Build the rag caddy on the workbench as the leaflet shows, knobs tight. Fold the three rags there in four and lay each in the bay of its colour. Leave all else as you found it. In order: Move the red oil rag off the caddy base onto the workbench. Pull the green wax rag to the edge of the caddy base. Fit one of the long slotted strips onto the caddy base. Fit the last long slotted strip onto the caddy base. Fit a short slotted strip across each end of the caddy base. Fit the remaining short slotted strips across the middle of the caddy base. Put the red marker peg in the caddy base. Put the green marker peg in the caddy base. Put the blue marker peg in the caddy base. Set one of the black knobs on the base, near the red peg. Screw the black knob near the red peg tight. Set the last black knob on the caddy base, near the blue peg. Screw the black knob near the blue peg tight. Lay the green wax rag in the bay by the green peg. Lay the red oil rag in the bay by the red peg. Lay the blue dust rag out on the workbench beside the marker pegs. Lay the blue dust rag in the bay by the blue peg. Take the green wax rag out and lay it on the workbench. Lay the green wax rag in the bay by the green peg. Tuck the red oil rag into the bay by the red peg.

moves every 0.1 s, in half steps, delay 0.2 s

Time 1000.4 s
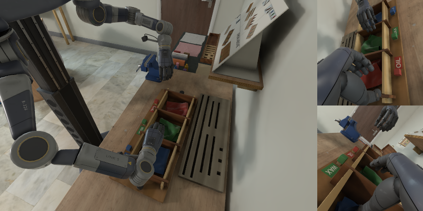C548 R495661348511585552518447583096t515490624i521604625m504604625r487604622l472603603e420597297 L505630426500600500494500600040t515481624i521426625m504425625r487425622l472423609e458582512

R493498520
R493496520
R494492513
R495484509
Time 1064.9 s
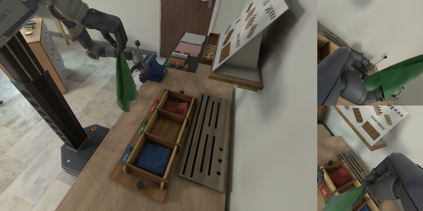C548 R466565380519597512596479519000t513543624i523547625m504550627r488547621l472549609e386552311 L472619414459491409409499541041t515481625i521425626m504425625r487425622l472423609e393629491

R496498499500484500500 L496496496t500499500i500501500r500501500l500501501
R497498500500484500500e497506497 L494496495499502499500m500501500
R497498500501484499500 L494498495t500499500i500501500r500501500
R496498499501484499500 L496496496500502500500t500499500m500501500
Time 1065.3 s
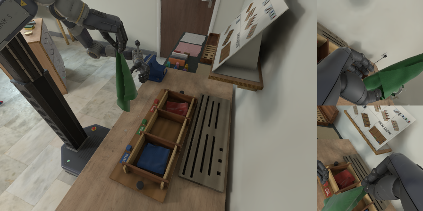C548 R465565380517597515593479530000t513543624i523547625m504551627r488547621l472549609e385554311 L471619413458492410409500542039t515481625i521427626m504426625r487425622l472424609e394629492

R496498499500484500500 L496496496i500501500r500501500l500501500
R497500500500484500500 L496498496500502500500t499499500m500501500
R497500500500484500500 L494498495i500501500r500501500l501502500
R497498500500484500500 L496496496500502500500t500498500m500501500
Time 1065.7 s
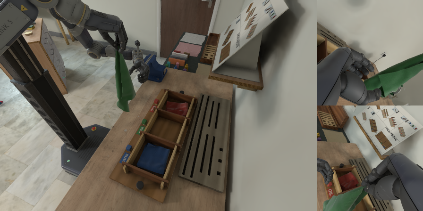C548 R465565380515597517588479542000t513543624i523547625m504551627r488547621l472549609e385557311 L471619412457491410410500544037t515480625i521428626m504427625r487426622l472424610e395629492

R497498500500484500500 L494496498i500501500r500501500
R494498500500484500500 L494496498500502500500m500501500
R496498499500486500500 L496498496500502500500t500498500i500501500r500502500l500501500
R497498500500486500500 L496498496500502500500t500499500m500501500
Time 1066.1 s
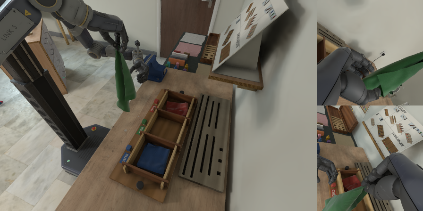C548 R465565380513597518583479552000t513543624i523547625m504551627r488547621l472549609e386560311 L470618411455491411411500545034t515478625i521429626m504428625r487427622l473426610e395629492

R497498500500484500500 L496496496500502500500t500499500i500501500
R497498500500484500500 L496496496m500501500
R497500500500484500500e504502504 L496496496500502500500t500499500m500501500r500501500l500501500
R496498499500484500500 L494498495
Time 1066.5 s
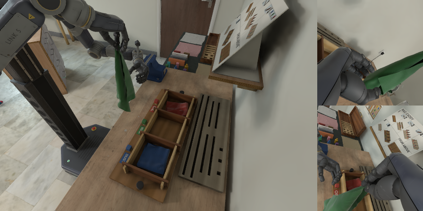C548 R465565380511597520576479561000t513543624i523547625m504551627r488547621l472549609e388561313 L470618410454491412411500546032t515477625i521430626m504429625r487429622l473427610e396629492

R496498499500484500500 L494498495500502500500t500498500i500501500l500501500
R497498500500484500500 L494498495t500499500m500501500
R497498500500484500500 L496496496500502500500t500498500i500501500r500501500l500501500
R496498502500484500500 L496496496t500499500m500501500
